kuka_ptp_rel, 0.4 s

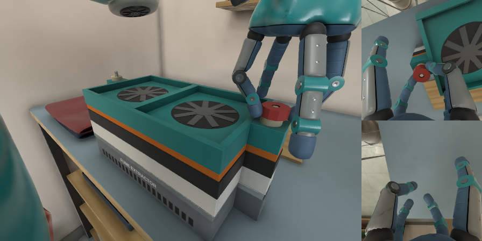R joints 87 44 -59 110 98 -101 121, 398 -115 229, 0 0 -100, 80 -61 0, 20, tips 0 -20 123, 75 0 122, 0 14 124, -32 0 123. L joints 76 44 -58 124 -88 100 -143, 338 122 168, -3 -1 -100, -55 83 1, 23, tips 0 18 123, 76 0 122, 0 -19 123, -75 0 122. Torso joints 421. Base. Head 47 27. Camera 139 67 243, 61 65 -45, 73 -68 0

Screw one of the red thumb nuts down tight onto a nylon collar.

R: GRIP(20.6)
L: PTP_REL {A1 -0.13, A2 0.02, A3 -0.04, A4 0.13, A5 -0.18, A6 -0.16, A7 -0.70}
L: GRIP(29.4)
L: SET_thumb({thumb_x 0.0, thumb_y 11.8, thumb_z 3.7})
L: SET_middle({middle_x 0.0, middle_y -15.7, middle_z 5.6})
